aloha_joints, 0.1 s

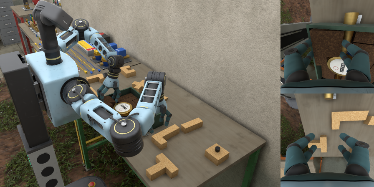R joints 117 90 -109 132 -85 96 -138, 344 -329 962, 0 0 -100, 100 1 0, 61, tips 19 -39 131, 19 39 131, -19 39 131, -19 -38 132. L joints 109 30 -117 118 -63 70 75, 306 74 893, -32 -1 -95, 95 0 -32, 70, tips 19 42 131, 19 -44 131, -19 -44 131, -19 42 131. Torso joints 658. Base. Camera -166 -1022 1660, 45 72 -53, 84 -55 -3
[1.908, 0.526, -2.049, 2.065, -1.101, 1.227, 1.314, 0.62, 0.019, 0.042, 0.131, 0.019, -0.044, 0.131, -0.019, -0.044, 0.131, -0.019, 0.042, 0.131, 2.038, 1.570, -1.904, 2.307, -1.487, 1.671, -2.408, 0.55, 0.019, -0.039, 0.131, 0.019, 0.039, 0.131, -0.019, 0.039, 0.131, -0.019, -0.038, 0.132, 0.658, 0.000, 0.000, 0.000]

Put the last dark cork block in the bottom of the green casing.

[1.887, 0.518, -2.067, 2.060, -1.129, 1.204, 1.317, 0.49, 0.019, 0.032, 0.131, 0.019, -0.028, 0.130, -0.019, -0.031, 0.131, -0.019, 0.029, 0.130, 2.038, 1.570, -1.904, 2.307, -1.487, 1.671, -2.408, 0.55, 0.019, -0.039, 0.131, 0.019, 0.039, 0.131, -0.019, 0.039, 0.131, -0.019, -0.039, 0.132, 0.658, 0.000, 0.000, 0.000]
